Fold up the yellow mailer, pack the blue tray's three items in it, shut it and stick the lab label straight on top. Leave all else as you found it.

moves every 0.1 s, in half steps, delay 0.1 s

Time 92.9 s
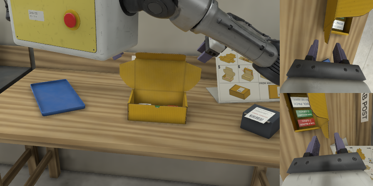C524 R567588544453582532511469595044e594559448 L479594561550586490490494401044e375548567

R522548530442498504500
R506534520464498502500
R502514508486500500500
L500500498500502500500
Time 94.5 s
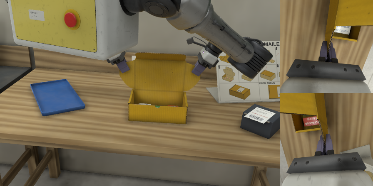C524 R562609551450586507505495600002e584564467 L487609558550587500491505401003e383557565

R494508498500506500500 L498502498500496500500
R494508488502526500500 L500502490502476500500
R490510480504548502500 L500504480504456498500
R488510474504560502500 L502504472504442496500
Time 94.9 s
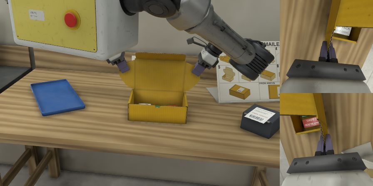C524 R561609550452586516521494597002e586566461 L487609557550586509506506400002e383561563

R486510474502564504500 L506504472502438496500
R484510476502564504500 L510504474500438494500
R484510478502564506500 L512504476500438494500
R482510480502564506500 L516504478502438494500e550558464
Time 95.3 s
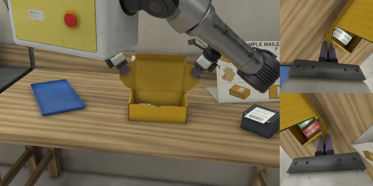C524 R559609545461584538561492579002e587570446 L487610551545584532548508413002e387573556

R482510480502564506500 L518506480502438494500e558556464
R480510482502564506500 L520506482502438494500e564554460
R478510484502564506500 L522506482502438494500e566554456
R478510486504564508500 L522506482502440492500e568550452
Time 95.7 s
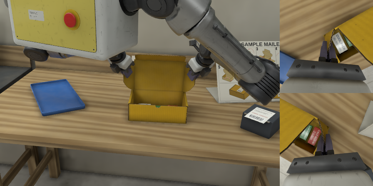C524 R555610542479581555590494543002e584575437 L490610548530581551582506442002e399584547

R478510486506562508500 L524506482504440492500e570546450
R478512488510560508500 L524508482508442490500e568540448
R478514486516558510500 L524512480512444488500e564534448
R478522482528552510500 L520518476524452486500e554528450
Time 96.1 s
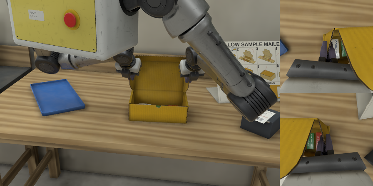C524 R551611539500575566600498501002e574586430 L494612544511575566598502482002e413593537

R480528476538542508500 L514526472536462484500e538532440
R486536472550524504500 L508534468548478486500e514540424
R492542468556510498500 L502540466554492490500e494542412
R494544470558502494500 L498542468556500492500e486536416
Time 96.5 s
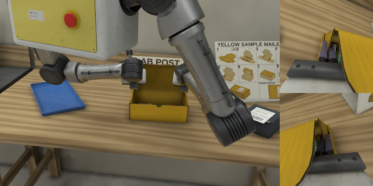C524 R549618534513549586598506482002e556595413 L496618539502549587600496500002e417600523

R496540474552500494500 L498540472550502492523e488528428
R496526484534500496500 L500526484532502494500e494516454
R498510494 L502510492
R500500502502502498500 L504502498502502498500
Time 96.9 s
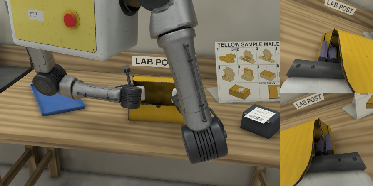C524 R548623530513527595598508484002e540599405 L495623535504526596600493498012e416603513

hold
hold
L498498496
L498492476e494510468
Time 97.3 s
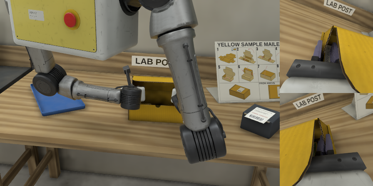C524 R548623530514527595598508484002e540600405 L496623535504526597600493497025e416604513

L494486450500502502500e486518436
L482484436500502504500e472520418
L466482442500504506535e456514418
L438482472494510508500e418506436
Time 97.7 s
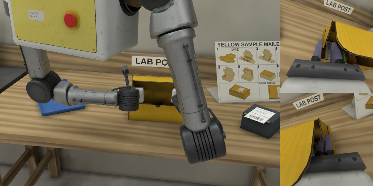C524 R548623530514526595598507483002e540600405 L492620524506526596600495496025e410607498

L416486502488520514500e388496480
L428498522476538526500e388484530
L460508526464554536500e410476566
L488512524458560542500e436472580
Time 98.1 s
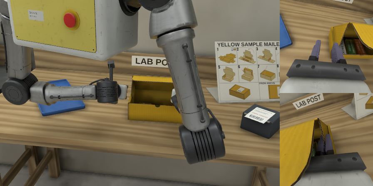C524 R548623530514527595598508483002e539600405 L479619526522544587595509471042e389604501

L494514520456562544500e454468588
L496510516456564544500e470464594
L494502514456564544500e486456610
L498486510456564544500e506452616
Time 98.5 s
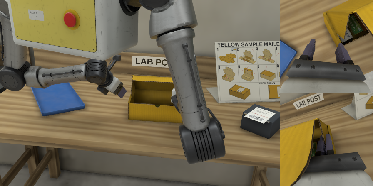C524 R548623530514527595598507483002e539600405 L478621529536576554568519429060e383597520

L500468508454562544500e526452608
L506448502454562544500e548456598
L510434498454562544500
L522422496454564546500e598452592
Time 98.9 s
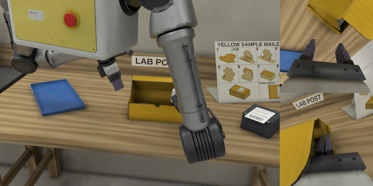C524 R548623530514527595598507483002e539600405 L479611530524596513526506404060e391588541

L538418494456562544500e618426604
L570430496466548534500e634406604
L598452498478530524500e640396588
L618474496490514512500e638418548
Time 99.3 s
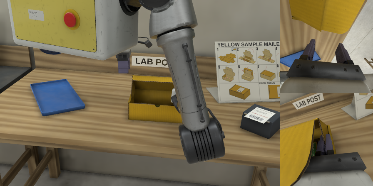C524 R548623530514527595598507483002e539600405 L492598529500599484492484402060e416571560

L622486496e624452510
L610494496
L592496496
R500500500 L556498498
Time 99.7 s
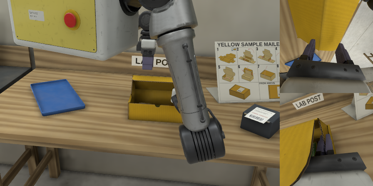C524 R548623530514526595598507483002e539600405 L514595528498598483490483402060e438564560

hold
hold
hold
hold
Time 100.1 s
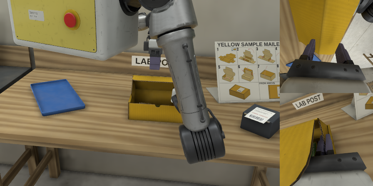C524 R548623530514526595598507483002e539600405 L517595528498599483490483402060e440563560

L502528498500500500492
R500500500500500500524 L502554494
L500560492
R498498494 L500544492
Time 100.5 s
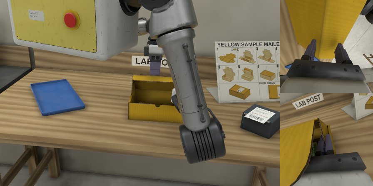C524 R548623530514527595598507483004e540600405 L517603527498599483490483402052e440567557

R496492474502498500500 L500522496
R498484450502496498500
R518476440500496496500
R542476446498494496519
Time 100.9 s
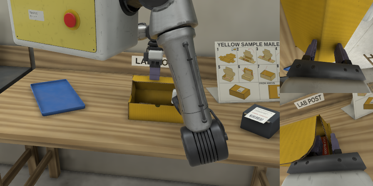C524 R549621522513526596599506485026e541596397 L517606527498598483490483402053e439568557

R566482472488484490500
R576490496478472484500e674408514
R560498510470462480500e682392544 L502500502
R530506512466458480500e658390562
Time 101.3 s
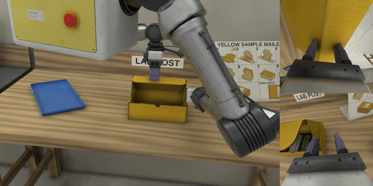C524 R562618520500538593600495502045e570580398 L517606527498599483490483402053e439568557

R508512512464458478500e630396574
R508512510464458478500e604404580
R510510510464460478500e580414578
R510510510464460480500e558432574
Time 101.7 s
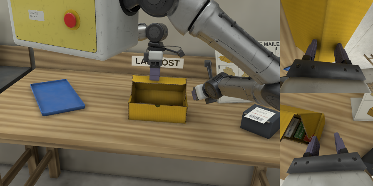C524 R564620522483561578593484533045e592561413 L517606527498599483490483402053e439568557

R506512516462454478500e536458576
R508514524458448474500e520482582
R506510544454442472500e508498606
R506510570450438472500
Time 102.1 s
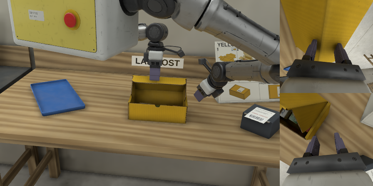C524 R566623527474583549573484567045e597555430 L517606527498599483490483402053e439568557

R506508592450438470500
R506506608452442470500
R504504612454446472500
R498504610458448474500
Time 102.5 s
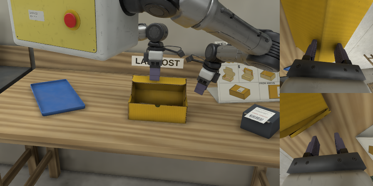C524 R568624547480598507537501593045e590556466 L517606527498599483490483402053e439568557

R482506602462454474500
R452510590468462478500
R420514576478472484500
R392516552488484490500
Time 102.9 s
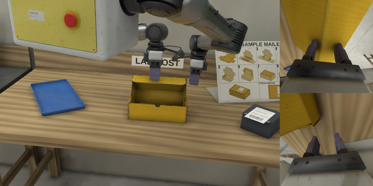C524 R559625566495598481511519597045e568554497 L517606527498599483490483402053e439568557

R386526528e426512546
R402546510
R430566498
R460582486
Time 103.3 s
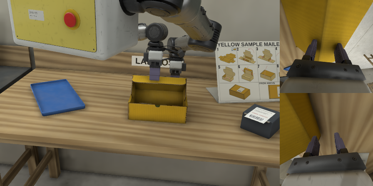C524 R540634569498598479509521597045e554558504 L517606527498599483490483402053e439568557

R486578480 L500506500500500500518
R498556476 L502520502
R498528480 L502534506504500500511
R500510488 L500538506512500498500
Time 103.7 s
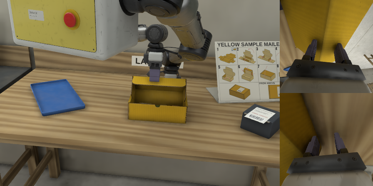C524 R538646565498598479509521597045e550564502 L517610528498599484490484402058e439569556

L500534506524500498497
L500526506534500496500
L500520508540500496488
L500514512544500496500
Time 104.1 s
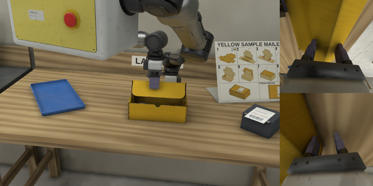C524 R538646565498598479509521597045e550565502 L517615529501600505490505401048e440569555

L500512514546500496494
L502508518546500496500
L502506518538500496500
L502504512522500498500
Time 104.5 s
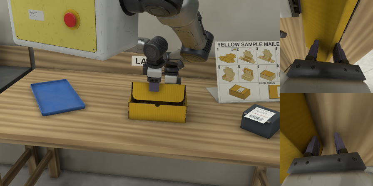C524 R538646565498598480509520597044e550565502 L517616531503594533490534406043e444568554

hold
L500502506504498500500
hold
hold
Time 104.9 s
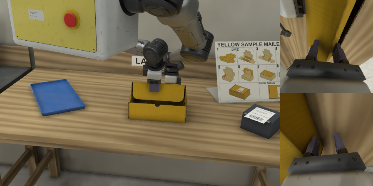C524 R538646565498598480509520597044e550565502 L517617531504593537491537408043e445568554

L500512502512500498500
L498524498524500498500
L498532494532500498500
L498532494532500498500
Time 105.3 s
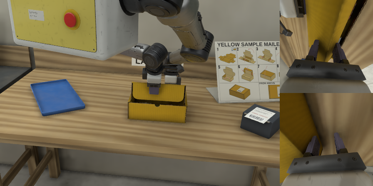C524 R538646565498598480509520597044e550565502 L517620530505587549491549413043e447569552

L498532496530500496500e522508480
L498530496526500498513
L498520494502500500500
L498508492474500504500
